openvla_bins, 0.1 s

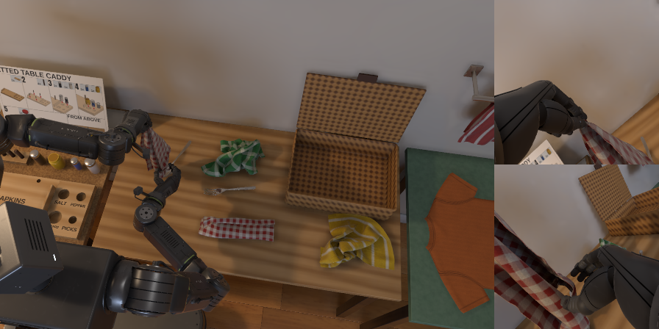R -278 14 1378, -32 -64 70, 94 -30 16, 32, tips 13 17 104, 18 61 106, 3 62 105, -10 63 103, -23 64 92. L -298 -116 1226, 8 10 99, -21 97 -8, 0, tips 12 -37 105, 18 -44 106, 3 -43 106, -10 -38 102, -23 -40 92. Base. Camera 1420, 1 -45 -89

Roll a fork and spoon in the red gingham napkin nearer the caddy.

128 127 128 128 128 128 101 128 128 128 128 128 128 128 128 128 128 128 128 128 128 128 128 128 128 128 128 128 0 128 128 128 128 128 128 128 128 128 128 128 128 128 128 128 128 128 128
